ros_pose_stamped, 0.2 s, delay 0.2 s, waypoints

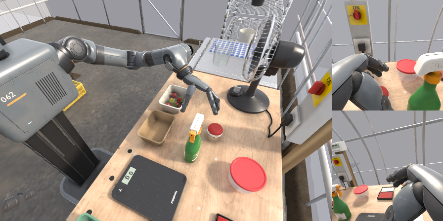R 472 -229 1163, 25 75 -61, 97 -16 20, 96, tips 17 -13 122, 29 106 124, 6 107 125, -18 107 121. L 632 228 1038, 22 -56 -80, -97 -21 -12, 96, tips 17 13 122, 29 -106 123, 6 -107 125, -18 -107 121. Camera 699 -190 1484, -29 61 -74, 91 41 -2
right_pose: {position: {x: 0.4725, y: -0.2286, z: 1.1635}, orientation: {x: -0.655, y: -0.614, z: -0.387, w: 0.210}}
right_gripper: {position: 0.0960}
right_thumb: {thumb_x: 0.0168, thumb_y: -0.0127, thumb_z: 0.1219}
right_index: {index_x: 0.0291, index_y: 0.1059, index_z: 0.1235}
right_middle: {middle_x: 0.0056, middle_y: 0.1070, middle_z: 0.1246}
right_ring: {ring_x: -0.0180, ring_y: 0.1068, ring_z: 0.1211}
left_pose: {position: {x: 0.6324, y: 0.2276, z: 1.0380}, orientation: {x: 0.725, y: -0.611, z: 0.281, w: 0.153}}
left_gripper: {position: 0.0960}
left_thumb: {thumb_x: 0.0168, thumb_y: 0.0126, thumb_z: 0.1220}
left_index: {index_x: 0.0291, index_y: -0.1060, index_z: 0.1235}
left_middle: {middle_x: 0.0056, middle_y: -0.1069, middle_z: 0.1246}
left_ring: {ring_x: -0.0180, ring_y: -0.1070, ring_z: 0.1210}

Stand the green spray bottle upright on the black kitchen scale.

right_pose: {position: {x: 0.4720, y: -0.2285, z: 1.1638}, orientation: {x: -0.655, y: -0.614, z: -0.388, w: 0.211}}
left_pose: {position: {x: 0.6319, y: 0.2168, z: 1.0280}, orientation: {x: 0.725, y: -0.610, z: 0.282, w: 0.152}}
